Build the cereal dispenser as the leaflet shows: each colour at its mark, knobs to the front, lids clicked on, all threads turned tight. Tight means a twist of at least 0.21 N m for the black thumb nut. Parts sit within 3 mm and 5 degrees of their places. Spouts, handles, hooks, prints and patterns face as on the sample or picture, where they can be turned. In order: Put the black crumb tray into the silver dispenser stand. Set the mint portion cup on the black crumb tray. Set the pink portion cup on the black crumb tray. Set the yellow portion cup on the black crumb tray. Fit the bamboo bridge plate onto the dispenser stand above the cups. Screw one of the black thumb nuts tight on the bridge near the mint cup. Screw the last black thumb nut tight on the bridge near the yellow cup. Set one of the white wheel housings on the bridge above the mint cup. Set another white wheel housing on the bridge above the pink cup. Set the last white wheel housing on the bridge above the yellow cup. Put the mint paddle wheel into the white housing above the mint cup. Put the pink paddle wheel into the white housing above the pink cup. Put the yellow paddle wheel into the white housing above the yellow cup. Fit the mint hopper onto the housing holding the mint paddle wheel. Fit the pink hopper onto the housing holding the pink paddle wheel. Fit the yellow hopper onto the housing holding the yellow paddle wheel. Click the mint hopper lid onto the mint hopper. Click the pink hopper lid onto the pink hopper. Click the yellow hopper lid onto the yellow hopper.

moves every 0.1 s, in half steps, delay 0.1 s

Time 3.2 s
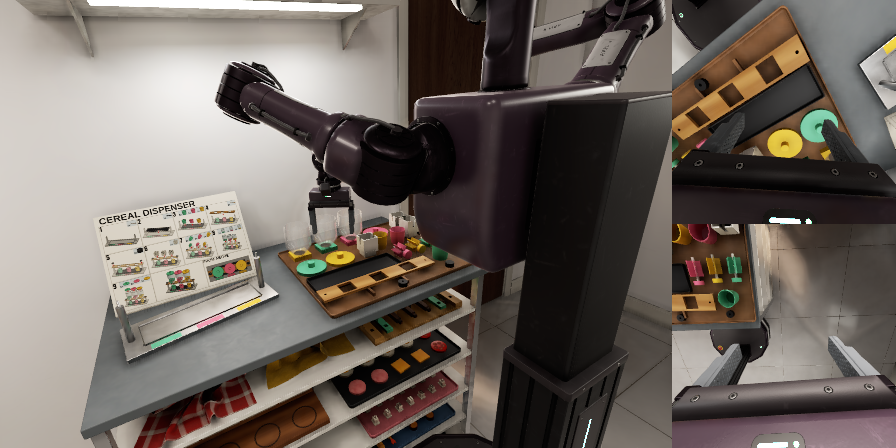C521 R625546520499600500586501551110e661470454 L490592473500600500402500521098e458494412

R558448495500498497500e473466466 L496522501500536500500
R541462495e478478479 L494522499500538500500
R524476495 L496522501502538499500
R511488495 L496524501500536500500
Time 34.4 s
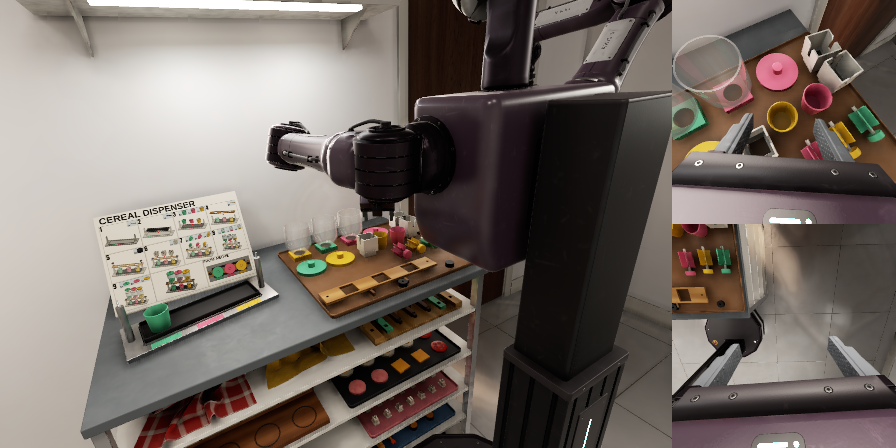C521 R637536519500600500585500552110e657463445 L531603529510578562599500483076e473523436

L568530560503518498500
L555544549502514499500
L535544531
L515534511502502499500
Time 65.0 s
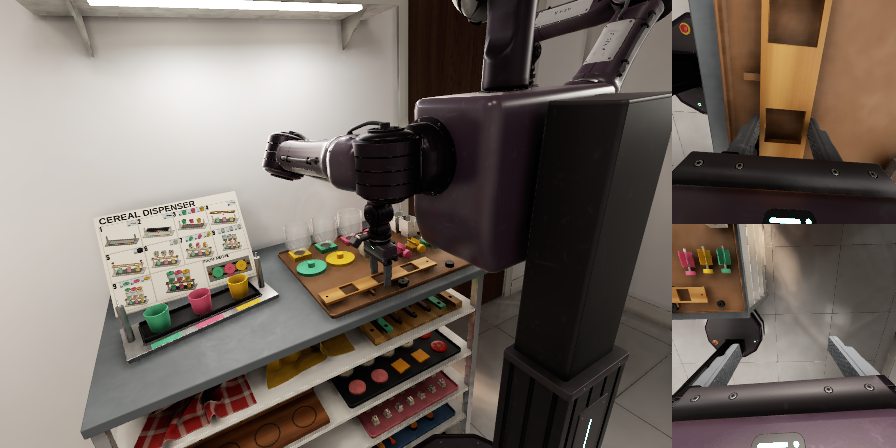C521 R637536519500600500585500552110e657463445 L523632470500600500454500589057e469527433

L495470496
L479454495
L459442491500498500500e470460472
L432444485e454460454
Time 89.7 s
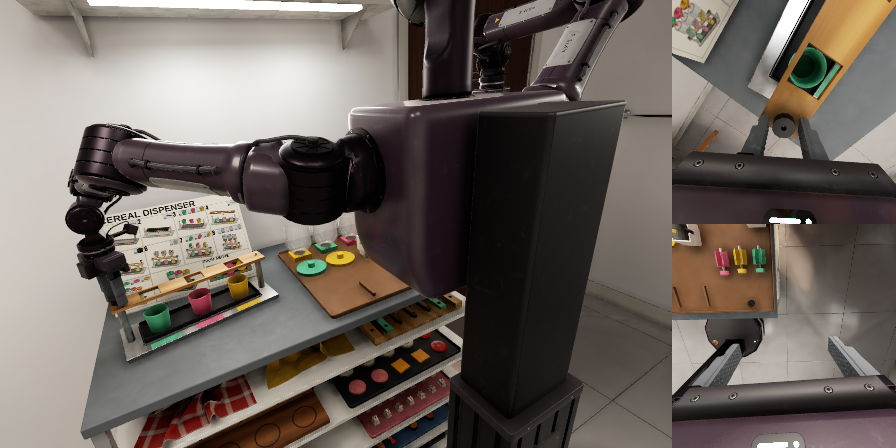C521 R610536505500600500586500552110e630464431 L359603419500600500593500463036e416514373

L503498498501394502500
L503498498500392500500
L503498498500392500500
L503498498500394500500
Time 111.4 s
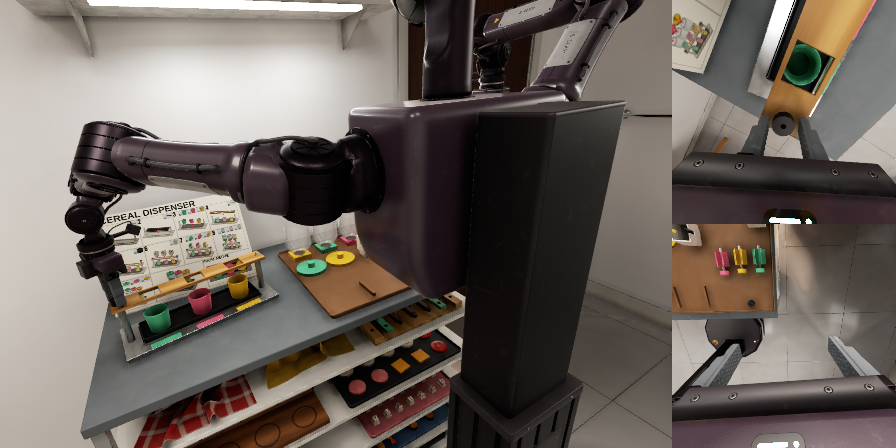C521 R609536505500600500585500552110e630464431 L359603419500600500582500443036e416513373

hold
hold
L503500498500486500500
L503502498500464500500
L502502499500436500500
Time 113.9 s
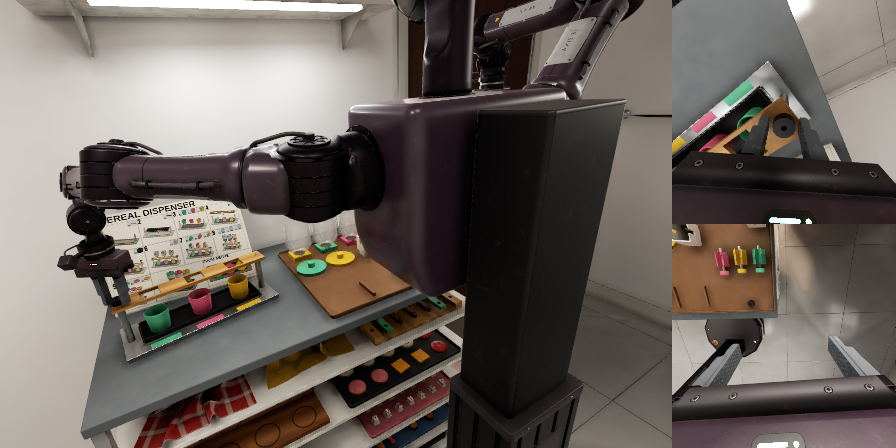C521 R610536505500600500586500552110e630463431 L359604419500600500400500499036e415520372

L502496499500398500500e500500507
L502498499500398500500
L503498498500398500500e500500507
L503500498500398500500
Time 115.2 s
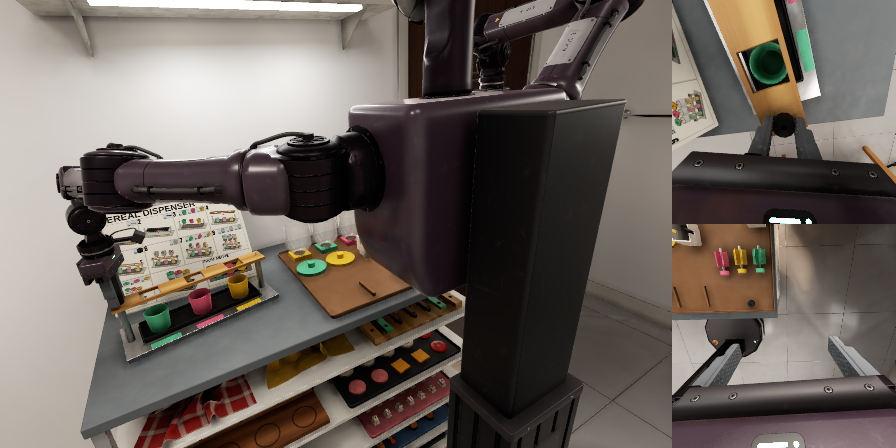C521 R610536505500600500586500552110e630464431 L359604419500600500525500403026e415521372

L503498498500544500500
L503498498500588500500e501486504
L503498498500602500500
L503498498500604500500
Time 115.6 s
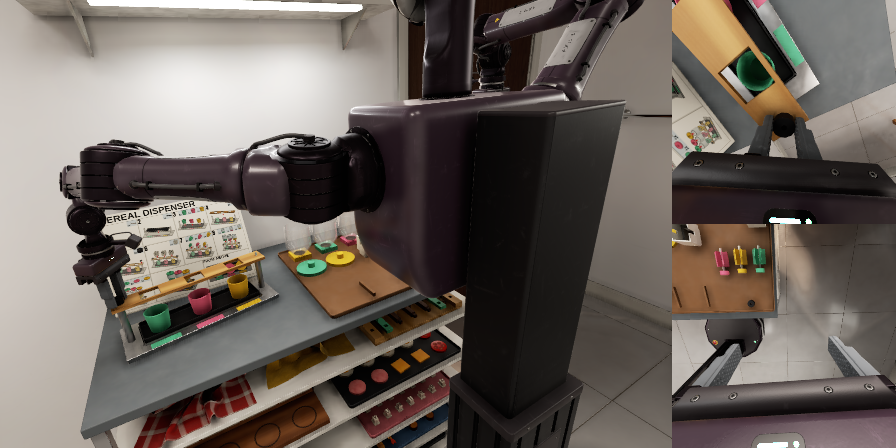C521 R610536505500600500585500552110e630464431 L359604419500600500483500401026e415520372

L503498498500604500500
L503498498500604500500
L503498498500604500500
L503498498500604500500e504482512
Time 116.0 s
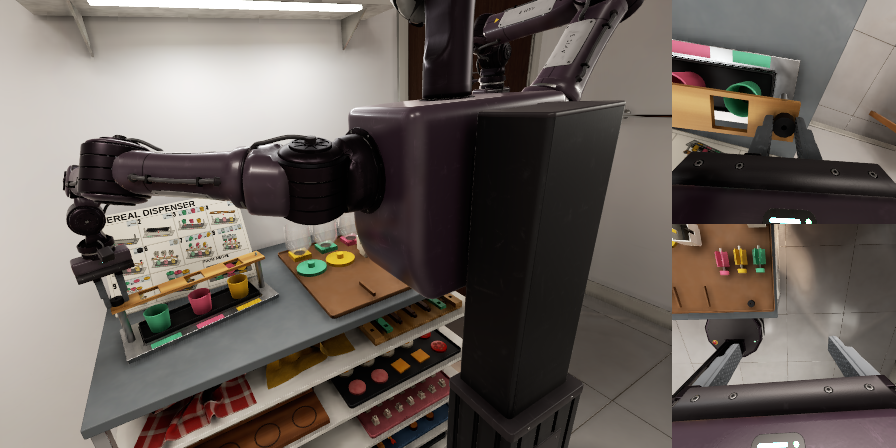C521 R609536505500600500585500552110e630464431 L359604419500600500418500442026e415518372

L503498498500604500500
L503498498500604500500
L503498498500604500500
L503498498500604500500e500506507
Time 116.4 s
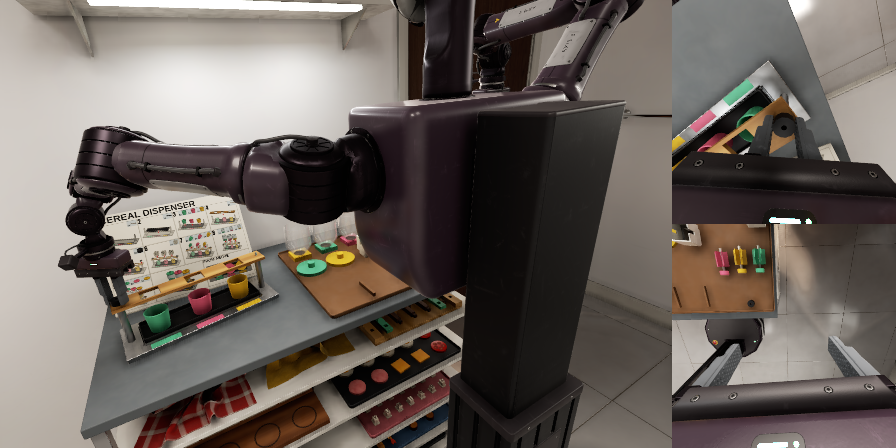C521 R610536505500600500586500552110e630464431 L359604419500600500402500517026e415514373

L503498498500604500500
L503498498500604500500e500506507
L503498498500604500500
L503498498500604500500
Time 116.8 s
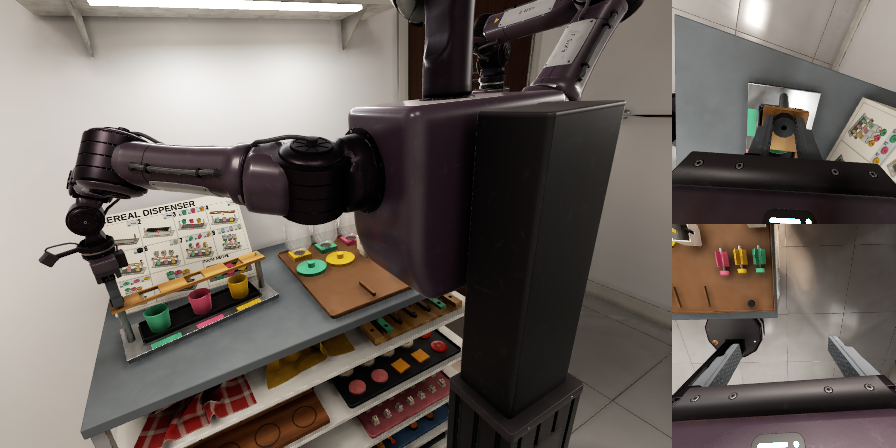C521 R609536505500600500585500552110e630464431 L359604419500600500443500582026e415515373

L503498498500606500500e500506507
L503498498500604500500
L503498498500604500500e500506507
L503498498500604500500
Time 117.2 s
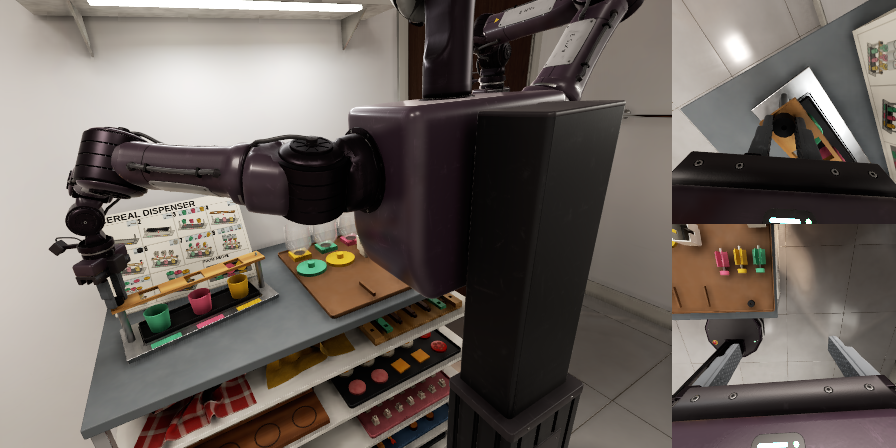C521 R609536505500600500586500552110e630464431 L359604419500600500518500598026e415515373

L503498498500604500500
L503498498500604500500e501500509
L503498498500604500500
L503498498500604500500e500506507
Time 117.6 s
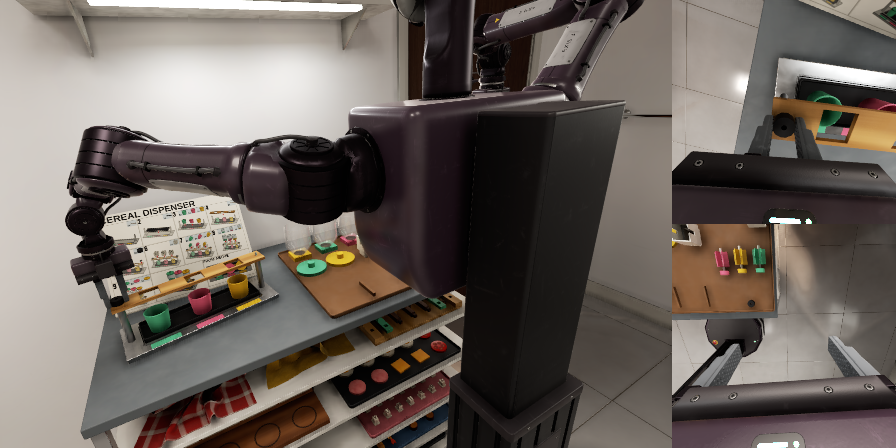C521 R609536505500600500585500552110e630464431 L359604419500600500583500556026e416514373

L503498498500606500500
L503496498500604500510e501502509
L503496498500604500500
L503496498500596500500
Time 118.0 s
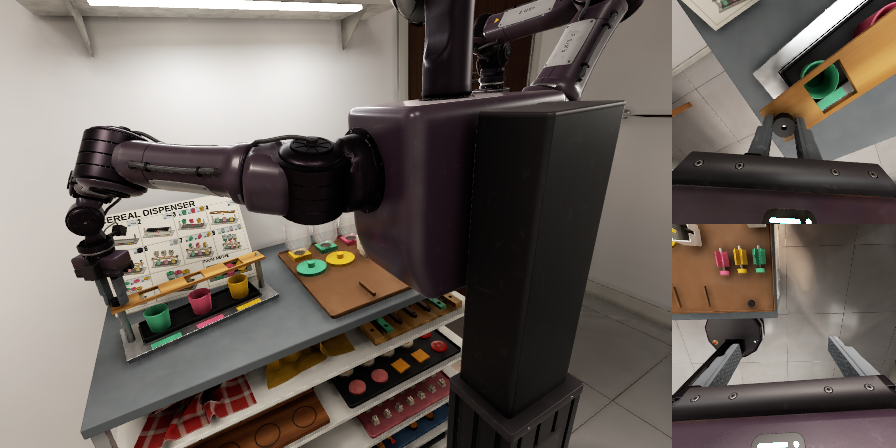C521 R609536505500600500585500552110e630464431 L359604419500600500598500480026e416514373

L503496498500560500500
L503498498500522500500
hold
hold
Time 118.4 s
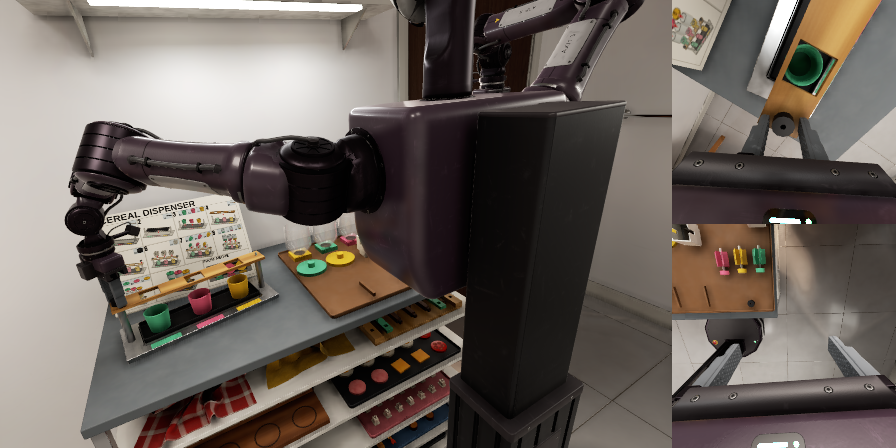C521 R610536505500600500585500552110e630464431 L359604419500600500584500446036e416513373

hold
hold
L502498499501456502500
L502498499501412502500
L503498498500396500500
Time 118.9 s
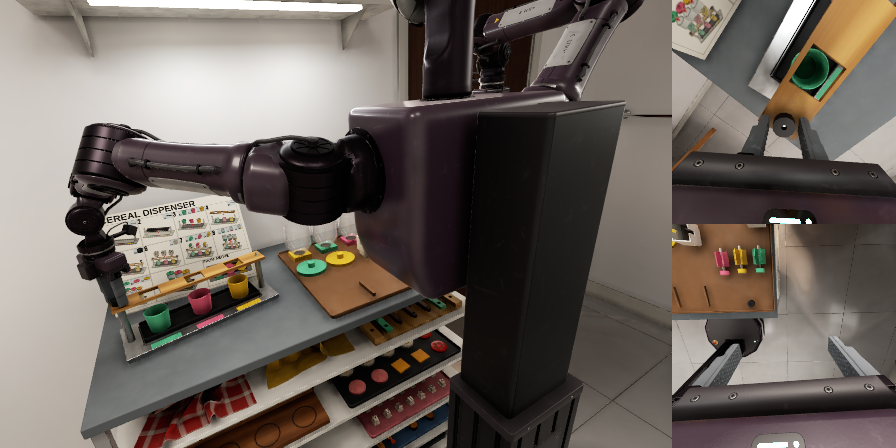C521 R610536505500600500585500552110e630464431 L359604419500600500594501466036e416514373

L503498498500396500500
L503498498500396500500
L503498498500396500500
L502498499500396500500
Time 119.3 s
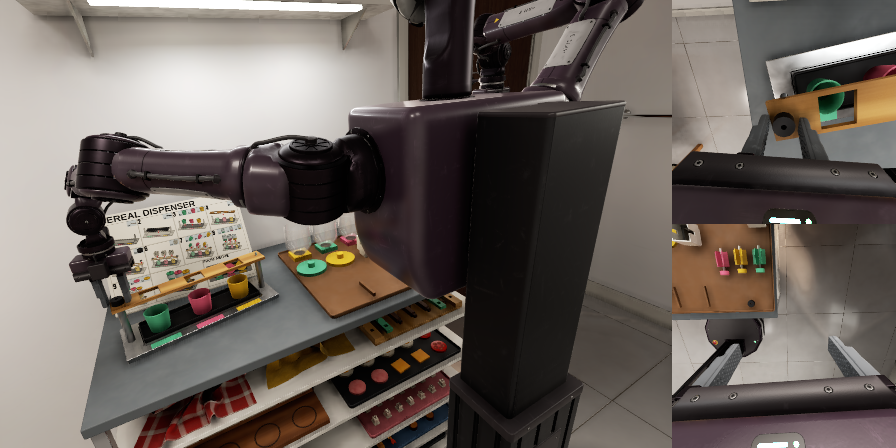C521 R609536505500600500585500552110e630464431 L359604419500600500590500544036e415517372

L503498498500396500500
L503498498500396500500
L502498499500396500500e499500506
L502498499500396500500
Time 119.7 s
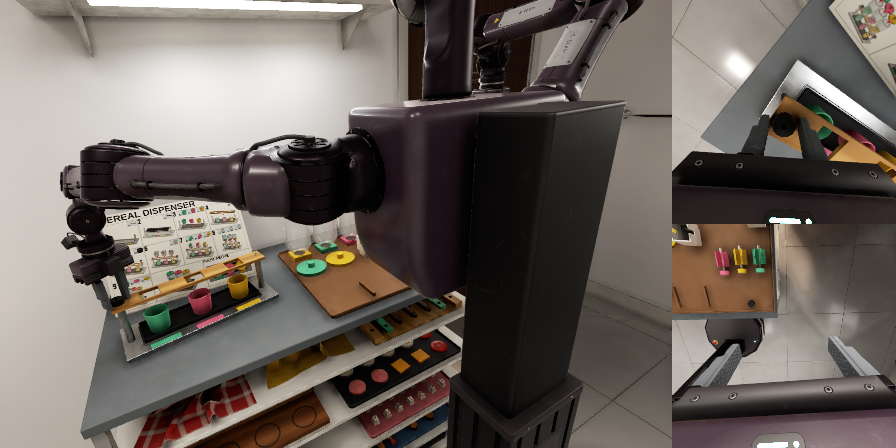C521 R610536505500600500585500552110e630464431 L359604419500600500532500595036e415520372

L503498500501396502500
L503500498500396500500e500500503
L503498498500396500500
L503496500500396500500e500498507
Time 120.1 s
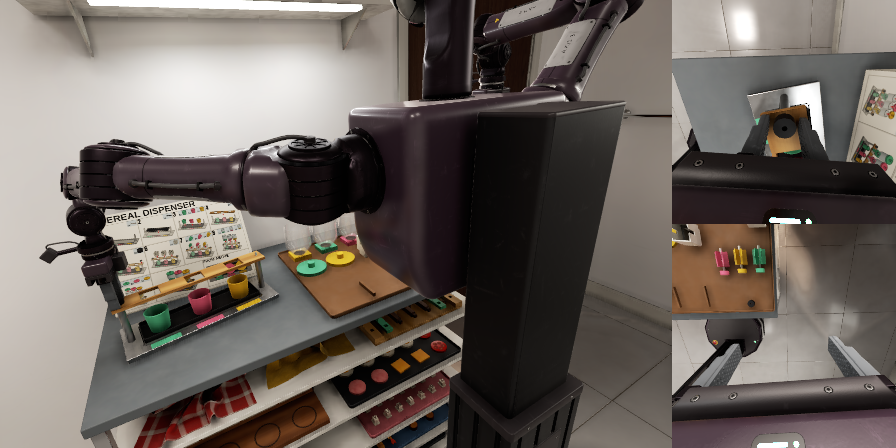C521 R609536505500600500585500552110e630464431 L359604419500600500455500590036e415520372

L503498498500396500500
L503498498500396500500e501504509
L503498498500396500500
L503498498500396500500e500500507
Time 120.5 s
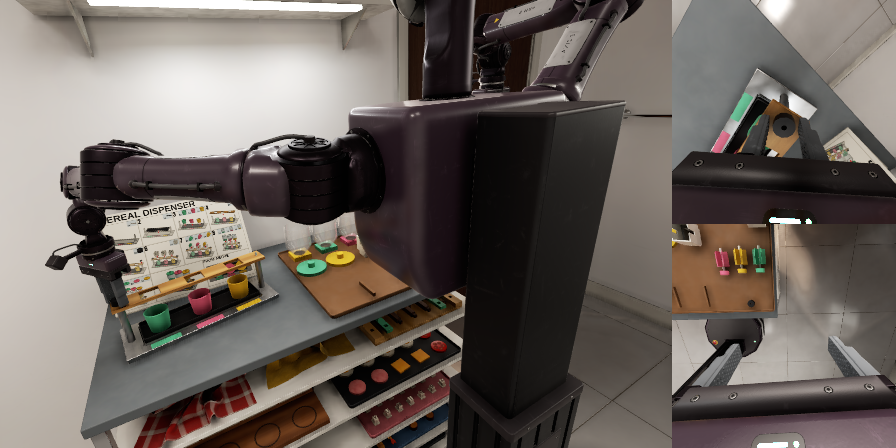C521 R610535505500600500586500552110e630464431 L359604419500600500405500531036e415520372

L503498498500396500500
L502498499500396500500e500496507
L503498498500396500500
L504496499500396500500e501498504
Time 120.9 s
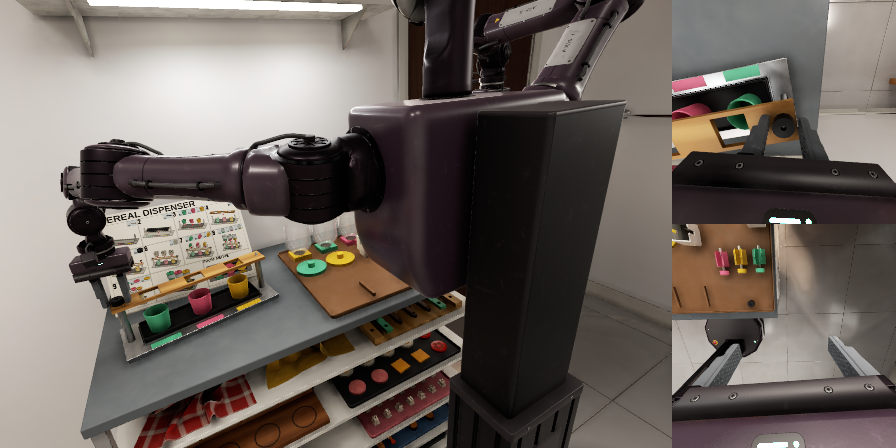C521 R610536505500600500585500552110e630464431 L359604419500600500411500455036e415520372

L503498498500396500500
L502498499500396500500e499498506
L503498498500396500464
L503498498500396500500
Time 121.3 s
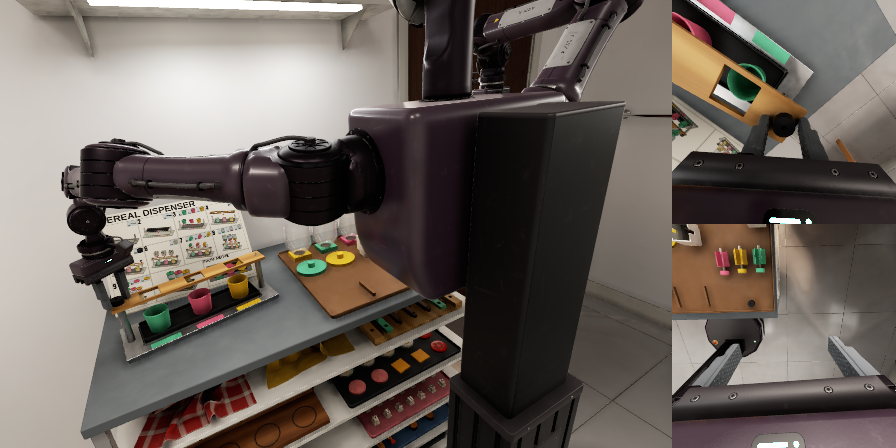C521 R609535505500600500585500552110e629464431 L359604419500600500469500405036e415519372

L503500498500402500500
L503498498501438502500
hold
hold
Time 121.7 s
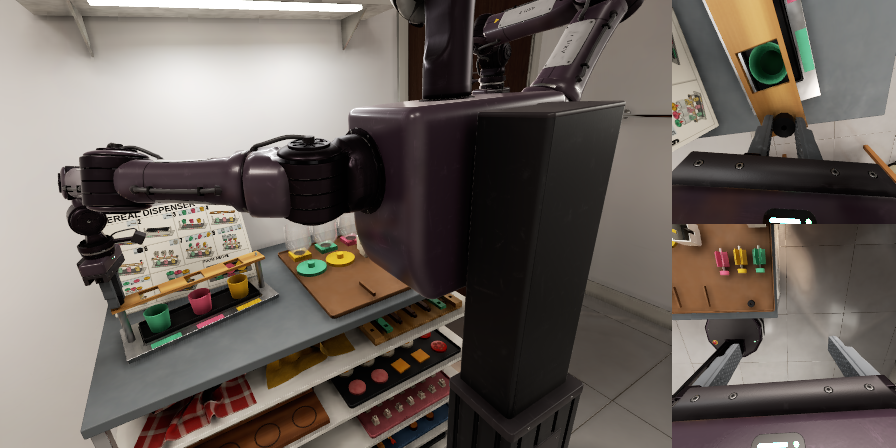C521 R609536505500600500585500552110e630464431 L359604419500600500526500403026e415521372

hold
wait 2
L503498498500544500500
L503498498500588500500
L503498498500604500500e504490512
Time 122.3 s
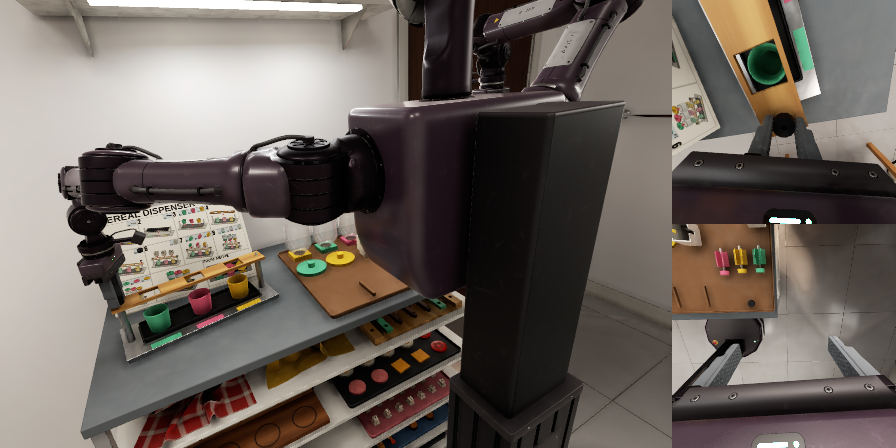C521 R609536505500600500585500552110e630464431 L359604419499600500513500401026e415521372

L503498498500604500500
L503498498500604500500
L503498498500604500500
L503496498500604500500e504484512
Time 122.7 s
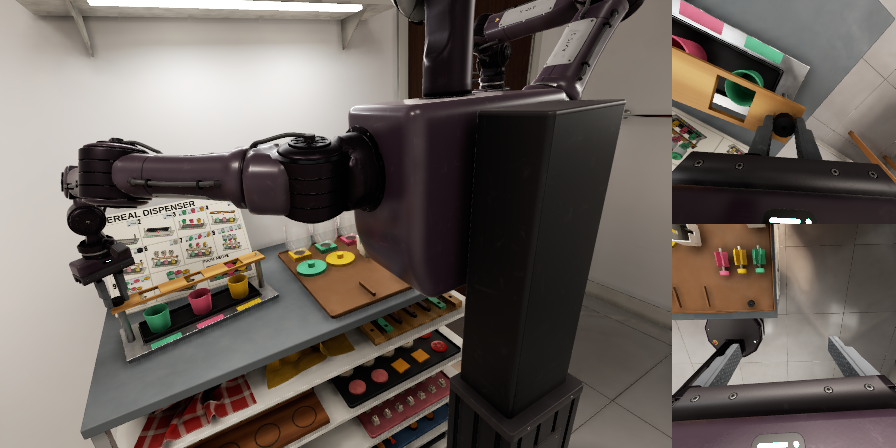C521 R610536505500600500586500552110e630464431 L359604419499600500439500421026e415519372

L503496498500604500500
L503496498500604500500
L503496498498604501500
L503496498498606501500
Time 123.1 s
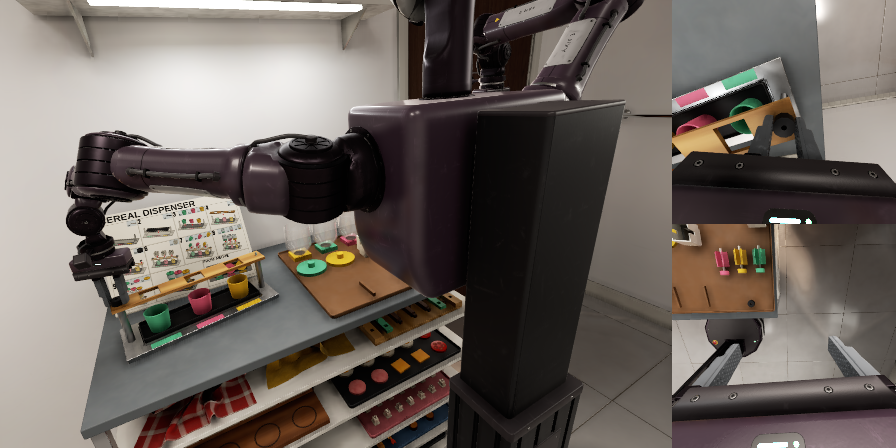C521 R609536505500600500585500552110e630464431 L359604419500600501401500488026e415516372

L503496498498606501500
L503496498498604501500e502502513
L503496498498604501500
L503496498498604501500e501502509
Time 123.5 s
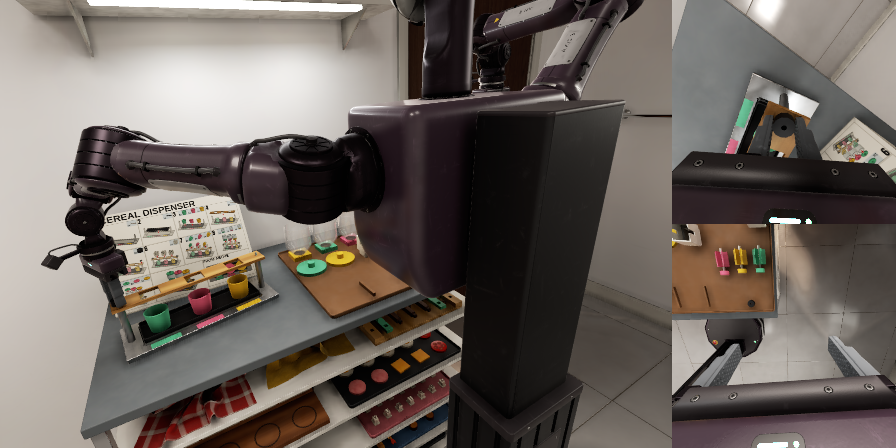C521 R609536505500600500585500552110e630464431 L359604419500600500422500563026e415515372

L503496498498604501500
L503496498498604501500e501504512
L503496498498606501500
L503496498498606501500e500506507
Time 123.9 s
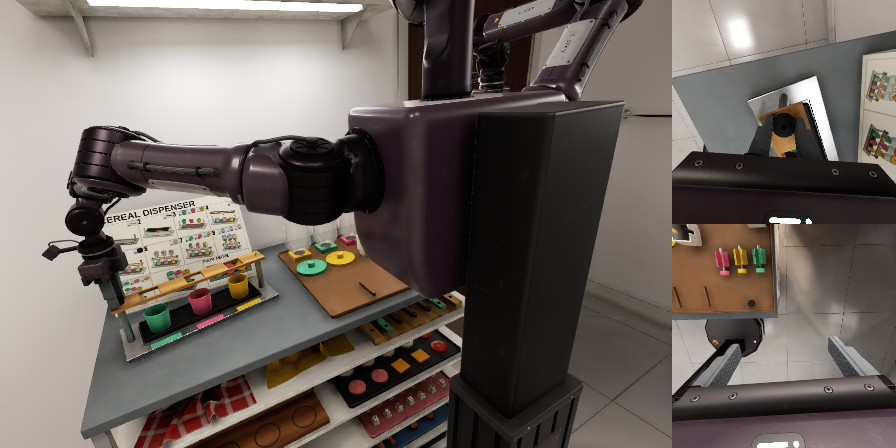C521 R609535505500600500585500552110e630464431 L359604419500600500490500599026e415515373

L503496498498604501500
L503496498498604501500
L503496498500602500500e501500509
L503498498500478500500e500506507
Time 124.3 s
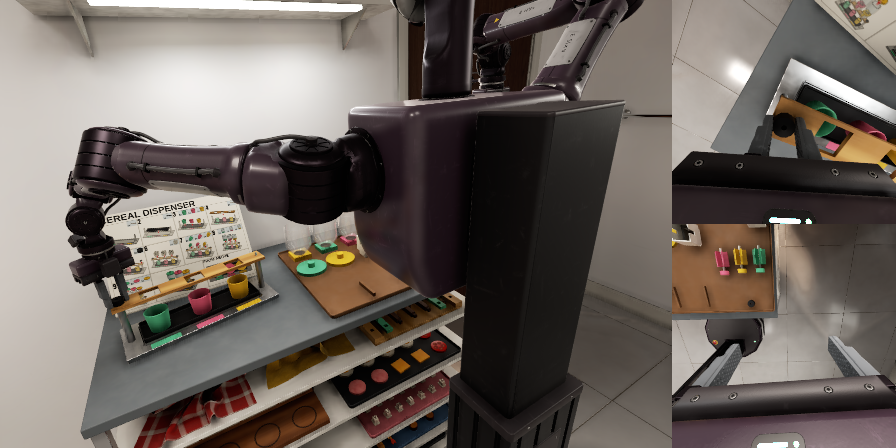C521 R609536505500600500585500552110e630464431 L359604419500600500563500578026e416514373

hold
L503498498
hold
hold
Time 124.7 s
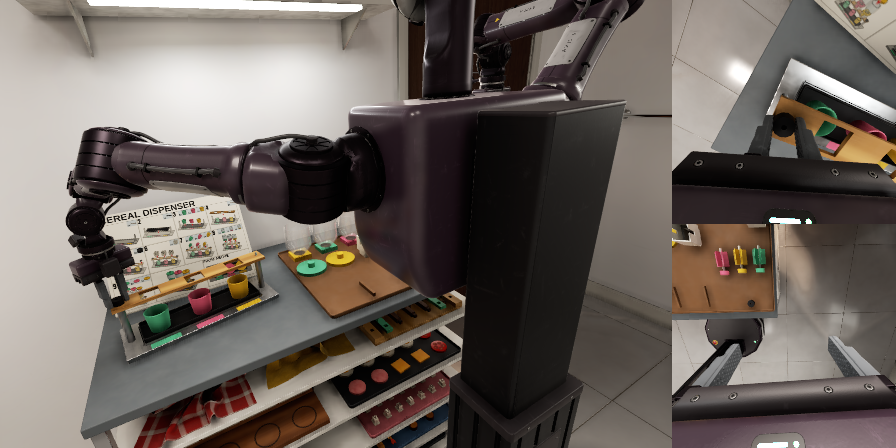C521 R610535505500600500586500552110e630464431 L359604419500600500555500583026e415515373

L503498498500522500500
L503498498500542500500
L503498498500550500500
L502498499500548500500
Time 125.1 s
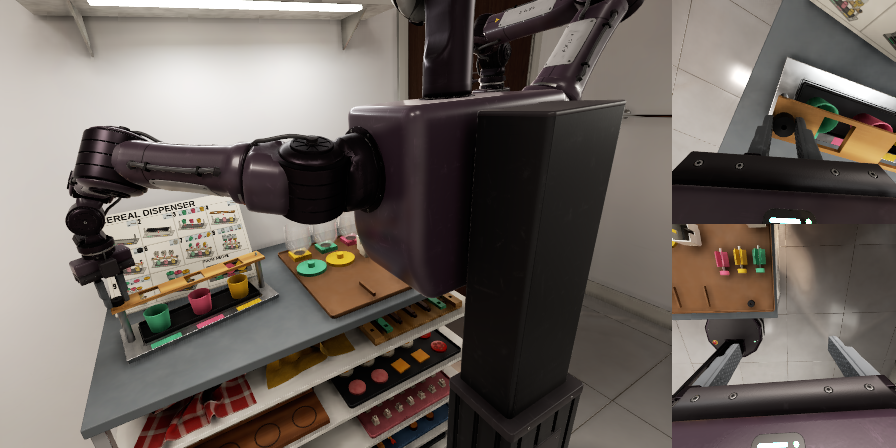C521 R610536505500600500585500552110e630464431 L359604419500600500566500575027e415514373

L502498499500542500500e501502509
L502498499501536502500
L503498498500522500500
L503498498500508500500
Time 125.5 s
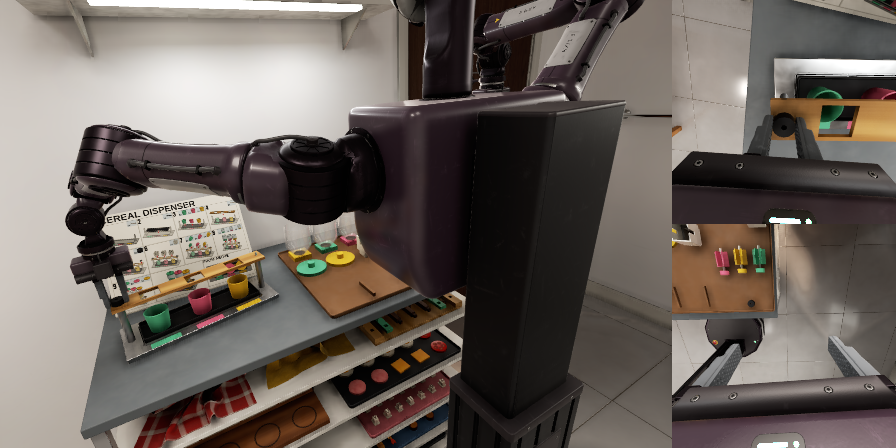C521 R609536505500600500585500552110e630464431 L359604419500600500586500552027e416514373

hold
hold
L503498498500500500512
hold
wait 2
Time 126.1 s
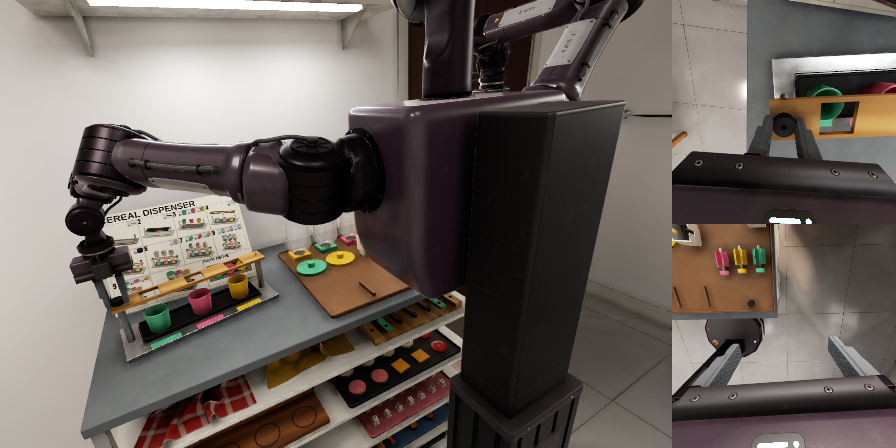C521 R609536505500600500585500552110e630464431 L359604419500600500587500549027e416514373

hold
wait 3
L502498499500500500461
hold
hold
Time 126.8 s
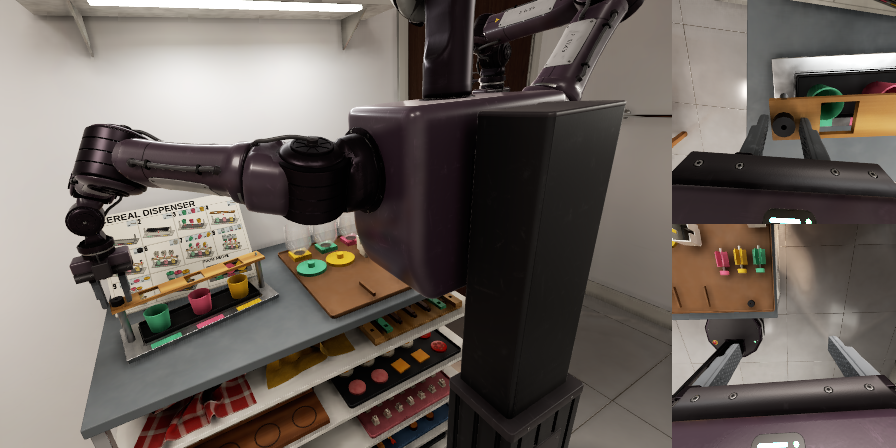C521 R610536505500600500585500552110e630464431 L359604419500600500587500549039e416514373

hold
hold
hold
hold
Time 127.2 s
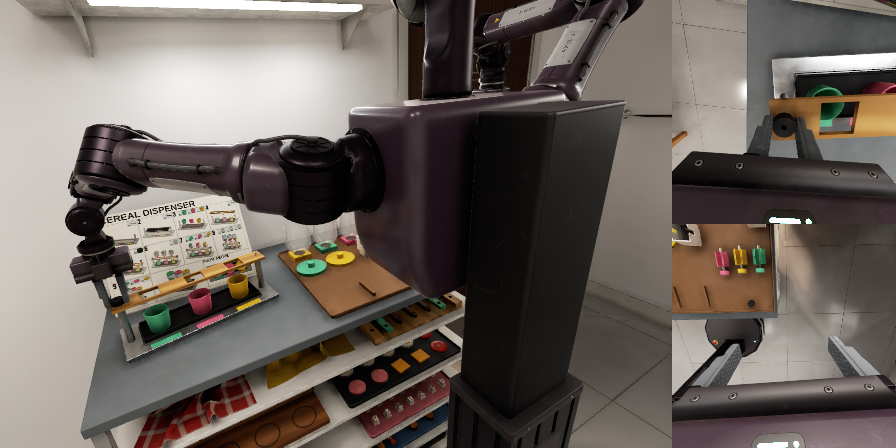C521 R610536505500600500585500552110e630464431 L359604419500600500587500549027e416514373

hold
L503498498501514502500
L503498498501538502500e500506503
L503498498500554500500
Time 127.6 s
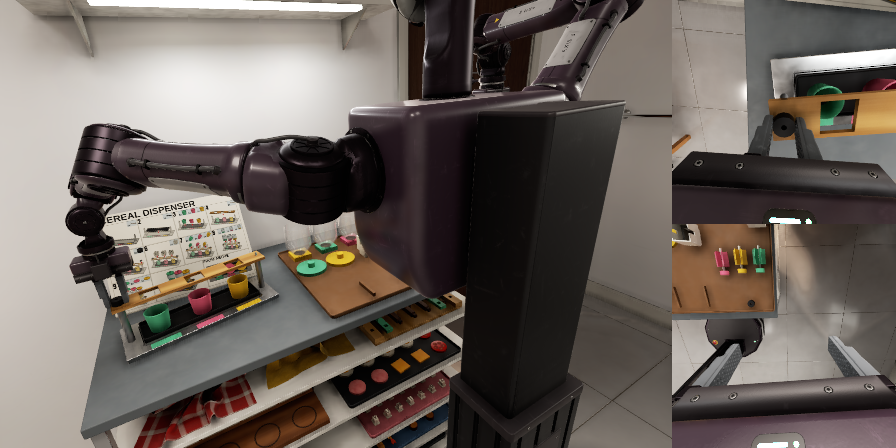C521 R610536505500600500585500552110e630464431 L359604419500600500591500542027e416514373

L503498500500558500500
L503498500500560500500e500506507
L504498499500556500500
L503498498500540500500
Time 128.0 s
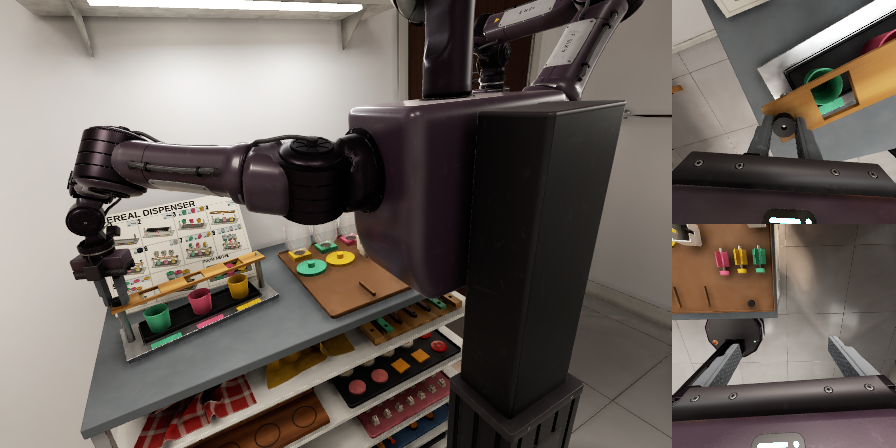C521 R609535505500600500585500552110e630464431 L359604419500600500600500502027e415514373

L503498498500520500500
hold
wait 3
L503498500500500500513
hold
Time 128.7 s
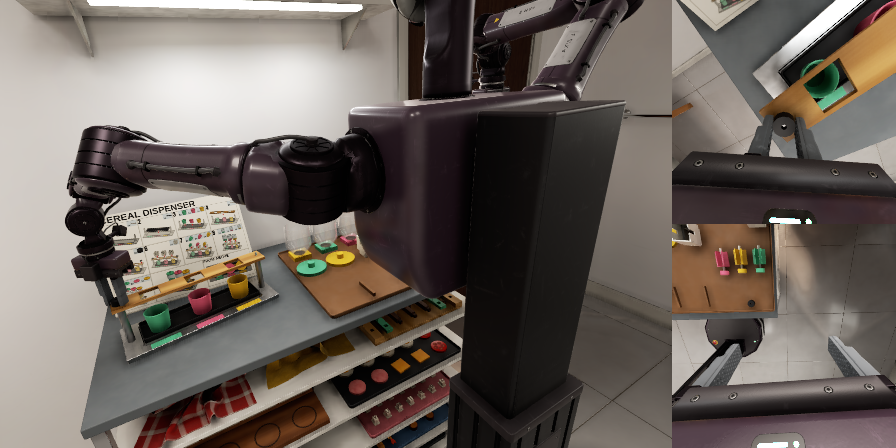C521 R609536505500600500585500552110e630464431 L359604419500600500599500489026e415514373

hold
hold
hold
L503498498
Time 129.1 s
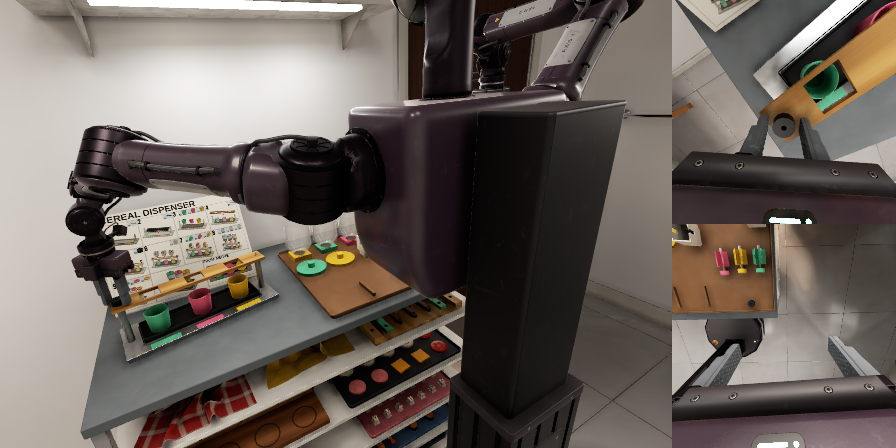C521 R609536505500600500586500552110e630464431 L359604419500600500599500489039e416514373

hold
hold
hold
hold
L503484498
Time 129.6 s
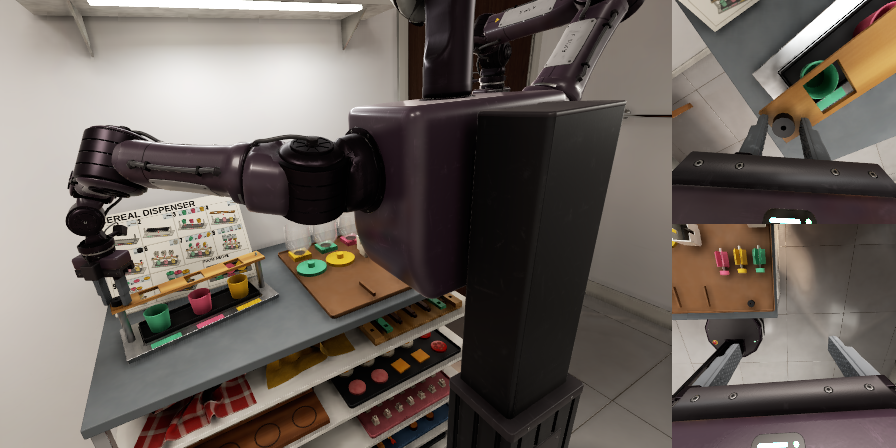C521 R610536505500600500586500552110e630464431 L359604419500600500599500489039e416514373

L504472499
L514460502
L531456505500498500507
L558466512500496500500
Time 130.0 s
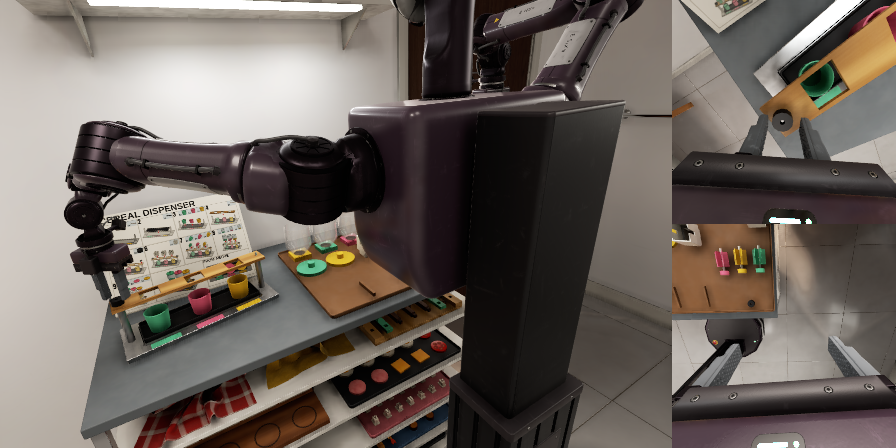C521 R609536505500600500585500552110e630464431 L360599419500600500599500489039e416512372

L586482519500494500500
L598496523500492500500
L601506523500492500500
L602510525500492500500
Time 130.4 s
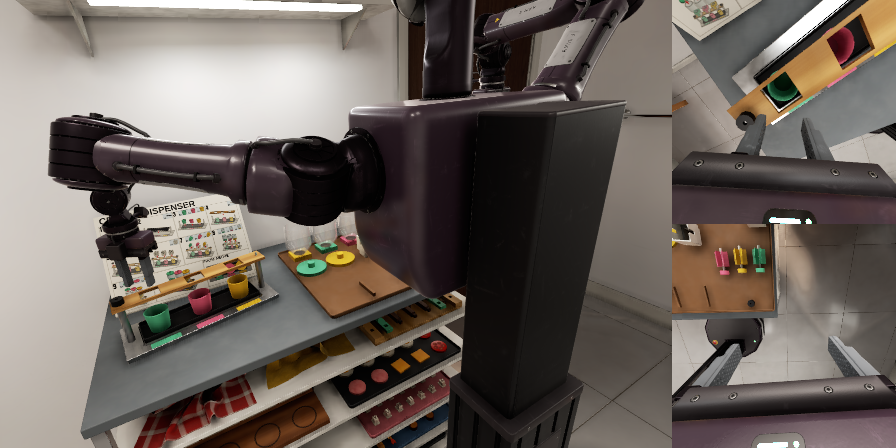C521 R610536505500600500585500552110e630464431 L377595423500600500600500494046e415510362

L600512526499492498500
L602514525499490498500
L602512525502490499500
L600512526502490499500
